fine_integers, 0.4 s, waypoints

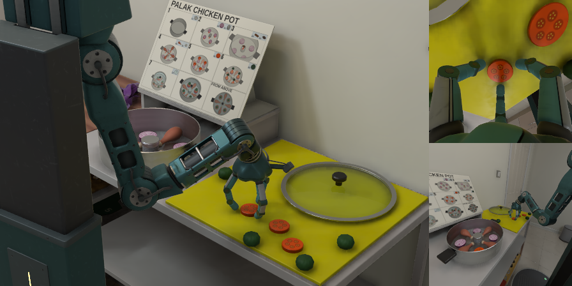R 377 -226 30, 0 0 -100, -100 7 0, 62, tips 0 -39 152, 34 20 152, -34 20 153. Base. Camera -947 -932 978, 76 47 -46, 53 -85 1
37684,-22561,2973,21423,-22971,-12,6236,0,-3942,15210,3441,1987,15225,-3403,1965,15251,0,0,0

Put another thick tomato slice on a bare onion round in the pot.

37687,-22558,2567,21423,-22978,15,5059,0,-3192,15210,2791,1587,15225,-2649,1512,15240,-1,0,0
